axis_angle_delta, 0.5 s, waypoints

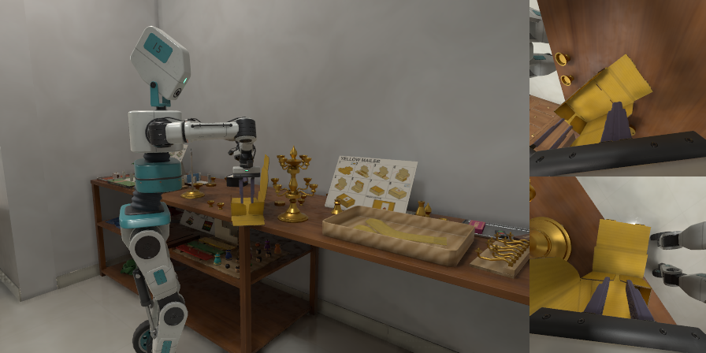R 444 -40 80, 0 0 -100, -96 26 0, 38. L 540 274 121, -2 -44 -90, 69 64 -33, 0. Base. Camera -58 -1588 483, 35 92 -17, 93 -36 0

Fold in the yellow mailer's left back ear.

right position: 0.1 -0.2 -0.7; rotation: 0.22 0.12 -0.97 0.8; gripper: 3.9
left position: 4.8 1.4 -1.1; rotation: -0.32 0.22 0.92 20.7
base: 0.0 0.0 0.0
